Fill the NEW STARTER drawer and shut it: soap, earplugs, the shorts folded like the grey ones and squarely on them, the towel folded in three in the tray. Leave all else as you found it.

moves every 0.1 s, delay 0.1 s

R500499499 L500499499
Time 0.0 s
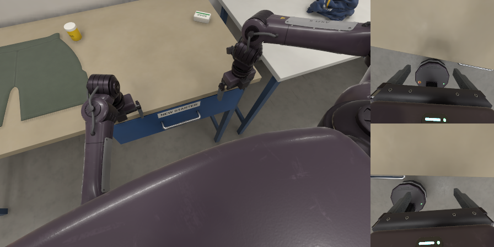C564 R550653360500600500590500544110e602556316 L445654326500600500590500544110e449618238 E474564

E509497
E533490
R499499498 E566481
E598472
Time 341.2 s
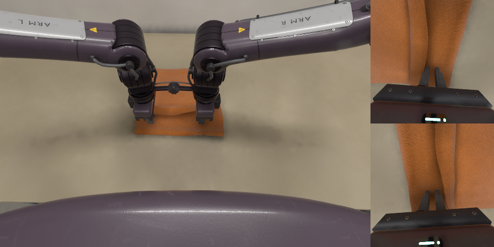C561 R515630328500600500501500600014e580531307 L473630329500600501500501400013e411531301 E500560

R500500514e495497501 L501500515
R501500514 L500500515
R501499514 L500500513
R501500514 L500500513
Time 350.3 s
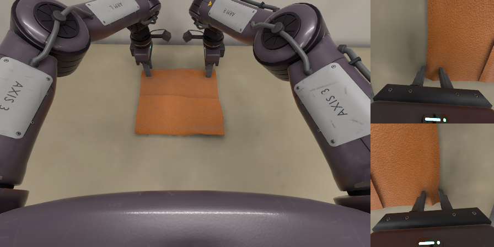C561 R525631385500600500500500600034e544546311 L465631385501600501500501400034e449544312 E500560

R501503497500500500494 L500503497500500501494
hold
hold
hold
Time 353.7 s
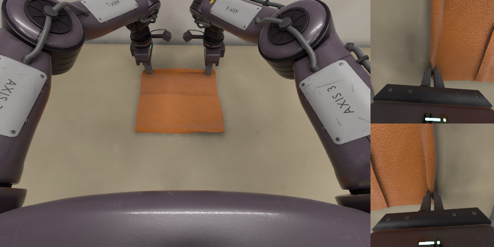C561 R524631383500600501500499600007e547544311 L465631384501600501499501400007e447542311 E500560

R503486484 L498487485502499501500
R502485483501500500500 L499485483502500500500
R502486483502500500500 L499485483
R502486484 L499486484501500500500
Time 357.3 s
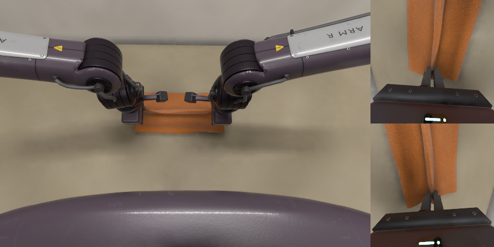C561 R526625332500592540500460592007e592527301 L466625333501592539500539408007e400529293 E500560

R501503496501500499500
R501501498 L499501498
hold
hold
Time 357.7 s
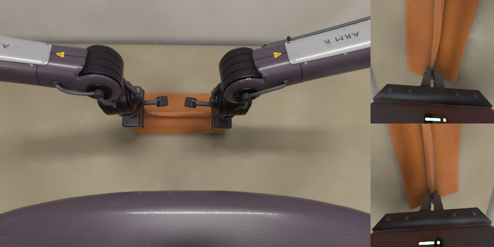C561 R526626331500591541500459591007e591528301 L466626331500591541500541409007e400529293 E500560

R501499498 L499499498
R501497496 L499497496
R501496495 L500496494
R501495494 L500495493
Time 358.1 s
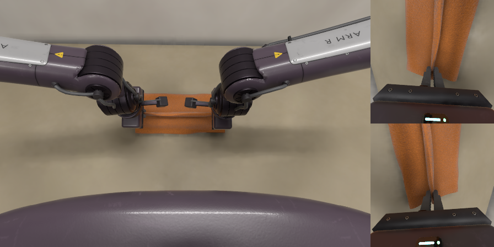C561 R526625330500591541500459591007e591527301 L466626331500591541500541409007e400529293 E500560

R501497492 L500496492
R500499492 L499498492
R500501493 L499501493
R500503493 L500503494e503499502
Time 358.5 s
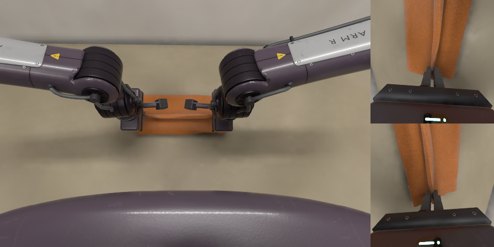C561 R526624327500591541500459591007e591527301 L466624328500591541500541409007e400528293 E500560

R501503495 L500503494e503499502
R501502496 L500501496e501500501
Re499498500 Le500501501
hold
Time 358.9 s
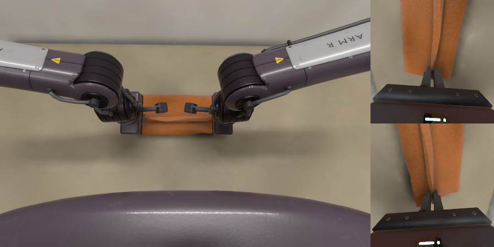C561 R526625326500591541500459591007e591527301 L466625326500591541500541409007e400528293 E500560

hold
hold
R501499499500500500524 L500500499500500500523
hold
hold
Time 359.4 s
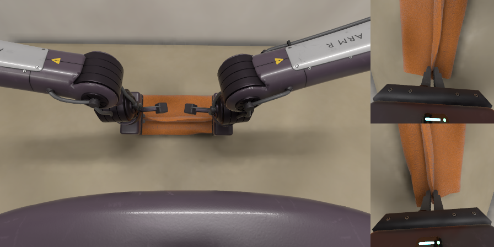C561 R526625325500591541500459591007e591526301 L466625326501591541500541409007e400528293 E500560

hold
hold
hold
hold
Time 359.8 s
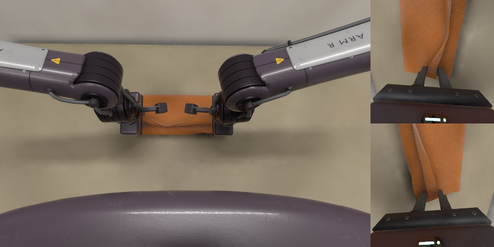C561 R527625325500591541500459591031e591526301 L466625326500591541500541409030e400528293 E500560

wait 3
R499499500
R499499502 L501499501
R499500501
hold
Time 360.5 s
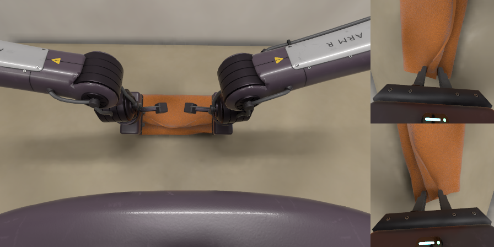C561 R526625326500591541500459591031e590526302 L466625326500591541500541409030e400528293 E500560

hold
hold
R500499497498500500500 L500499497498500500500
R500499495495500500500 L500499494495500500500
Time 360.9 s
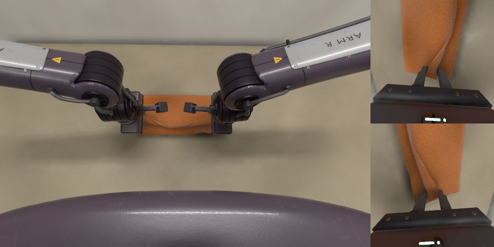C561 R526626326500591540500460591031e590527302 L466625326500592540500540408030e400528293 E500560

R500499492491500500500 L500499492491500500500
R501499490489500500500 L500499491488500500500
R501499489487501500500 L501499489487500500500
R500499487486500500500 L501499486486500500500
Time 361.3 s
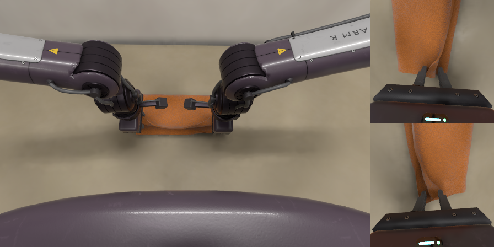C561 R526625323500596527500473596031e592527301 L466625323501596526500526404030e400528293 E500560

R500499485487500500500 L500498485487500500500
R500498484490500500503 L500497485490500500503e504496501
R500497485493500500500 L500497484493500501500
R500496486494500501508 L500496485494500502509
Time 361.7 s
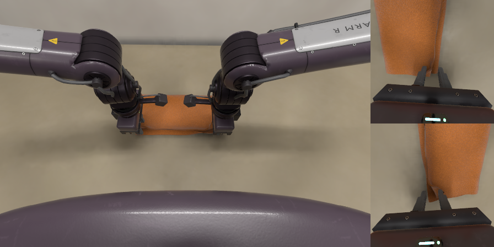C561 R526625316500600510500490600031e593527300 L466625317500600509500509400030e400527293 E500560

R499492489 L502491490497500503500
R498488494499500501509e502493496 L503488496500499504517e514486505
R497486499501500502500e503492495 L503487499501499506500e519482506
R497487502502500502506e504494495 L504487502502500507506e523481507
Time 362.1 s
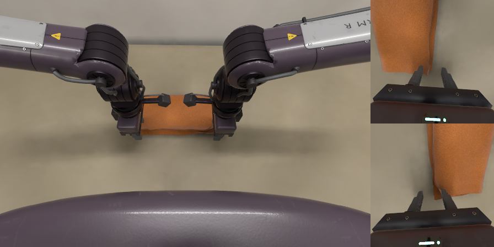C561 R525621313499600506500494600047e594526299 L467621313495600506500506400047e404523294 E500560

R497491507502500502500e503497497 L505490508502500507500e528479507
R497494513502500503500 L504495513502499507500e530481507
R497498514502500502500 L504498513502500506500e526489507
R497500512502499501503 L503500511502500505503e519496507
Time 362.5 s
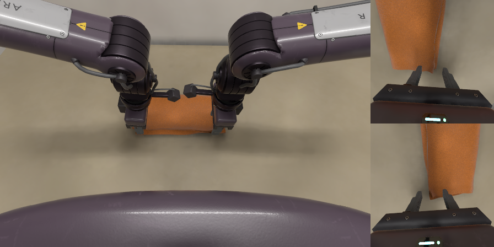C561 R524617318495599509501491600053e595524298 L468617318484598509500509400053e415515297 E500560

R497500508502499501500 L501500508502500504500
R498499505501500501500 L501500505
hold
hold
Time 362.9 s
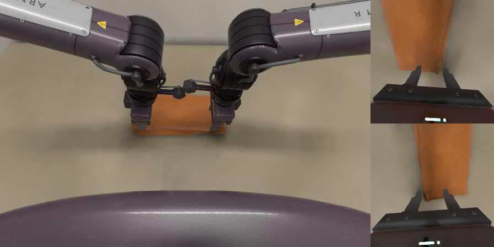C561 R523618321493599510500490599056e595524298 L469618321480597510499511401056e421513299 E500560

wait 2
R500502499 L500502499500499501500
R500505499 L500505499
R500509499 L500508499500500500500
R500511499 L500511499
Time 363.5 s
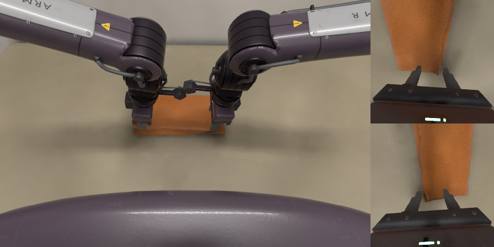C561 R523619321493599510500490599056e595525298 L469619321479597510500510401056e422514300 E500560

R500513499 L500513499
R500513499 L500513498
R500512498 L500512499
R500510498 L500510499
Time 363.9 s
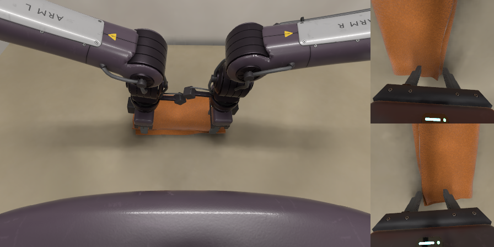C561 R523624321493599510500490599056e594528300 L469624321479597510500510401056e423517301 E500560

R500508499 L500508499
R500507499 L500507499
R500506499 L500506499
R500505499 L500505499
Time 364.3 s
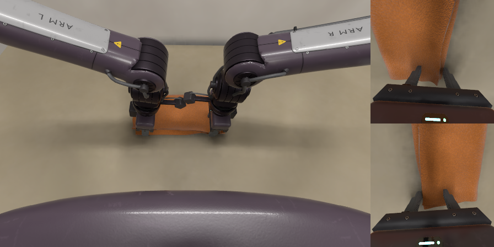C561 R523629321493599510500490599056e594531301 L469629321479597510500510401056e424520303 E500560

R500504499 L500504499
R500503499 L500503499
hold
hold
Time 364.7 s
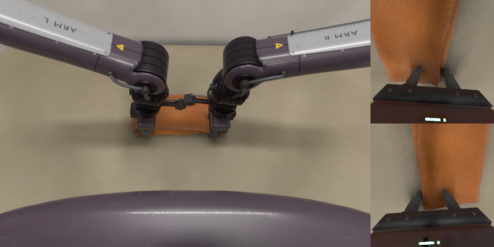C561 R523630321493599511500489599056e594532301 L469630322479597511500511401056e424521304 E500560

R500501499500500500494 L500502499500500500495
hold
L500502498500500500495
hold
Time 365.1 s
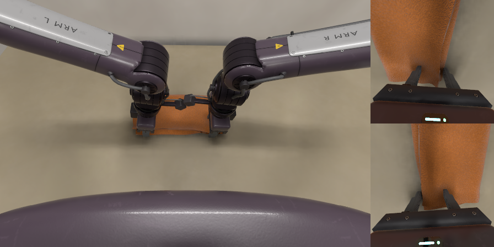C561 R523630321493599511500489599056e594532301 L469630322479597511500511401056e424521304 E500560

hold
L499502499
R500501498499500500494 L499502499500500500494
hold
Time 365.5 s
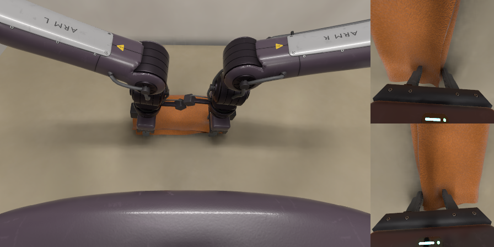C561 R523630321493599511500489599045e594532301 L469630322479597511500511401051e424521304 E500560

L499502499500500500494
hold
hold
hold
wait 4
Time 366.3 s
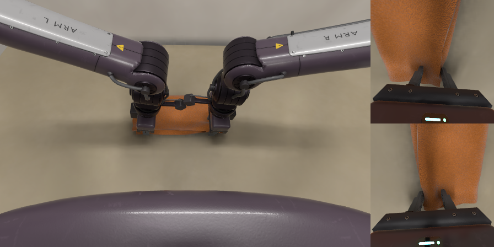C561 R523630321493599511500489599045e594532301 L469630322479597511500511401045e424521304 E500560

R500501498499500500494 L499502498499500500494
hold
L499501498500500500494
R500500498
hold
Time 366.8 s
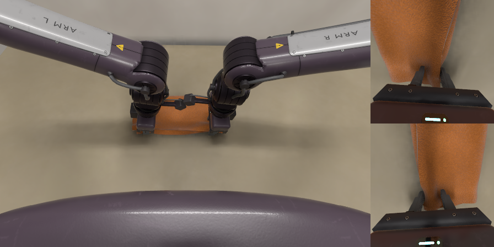C561 R523630321493599511500489599040e594532301 L469630322479597511500511401040e424521304 E500560

R500501498
R500501498500500500494 L499501498499500500493
hold
hold
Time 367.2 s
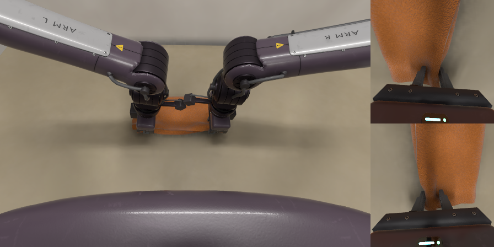C561 R523630321493599511500489599034e594531301 L469630321479597511500511401033e424521303 E500560

R500501498499500500494 L499501498500500500495
hold
hold
R500501499500500500493 L499501498499500500493
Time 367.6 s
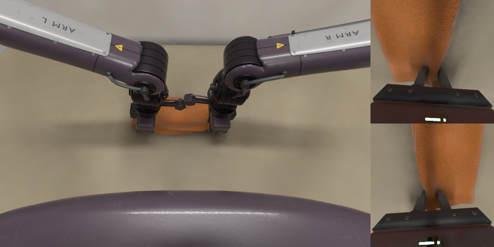C561 R523630321493599511500489599029e594532301 L469630322480597511500512401029e424521303 E500560

hold
R500501498
R500501498499500500493 L499502499499500500493
R500501499 L499501498
